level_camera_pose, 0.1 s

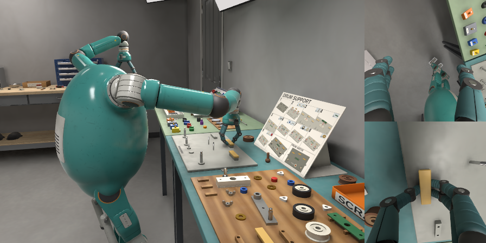R 225 444 1357, -7 100 -2, -98 -7 -18, 15, tips 0 -16 144, 12 16 146, -12 16 146. L -363 142 1815, -1 100 2, 94 2 -34, 126, tips 0 75 145, 12 -74 147, -12 -74 147. Base. Camera 469, -1 24 97, 100 2 0
R556611589493600498402493482015t500500500i500500500m500500500 L409536704499600502594502466126t500500500i500500500m500500500 B500500500

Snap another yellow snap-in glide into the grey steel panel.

R556613589493600498402493482000t500535478i500467482m500468483 L409536704498600502594502466126
